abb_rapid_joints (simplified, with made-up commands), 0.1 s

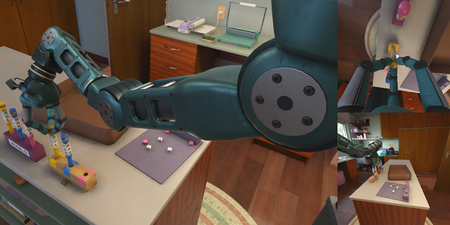R joints 28 55 55 41 -103 105, 609 -202 165, 0 0 -100, -51 -86 0, 12, tips 0 -14 152, 13 8 152, -12 7 152. Torso joints 672. Base. Camera 158 244 614, 20 -80 -56, -96 -28 6
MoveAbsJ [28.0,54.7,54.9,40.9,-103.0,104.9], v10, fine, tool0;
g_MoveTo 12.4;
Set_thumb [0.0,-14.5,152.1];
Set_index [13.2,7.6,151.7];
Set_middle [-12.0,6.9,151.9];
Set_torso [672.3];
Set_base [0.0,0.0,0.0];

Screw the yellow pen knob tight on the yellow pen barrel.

MoveAbsJ [27.0,48.0,69.2,33.4,-93.5,129.8], v600, fine, tool0;
g_MoveTo 0.0;
Set_thumb [0.0,-5.6,147.8];
Set_index [2.3,1.5,146.1];
Set_middle [-1.1,0.3,145.6];
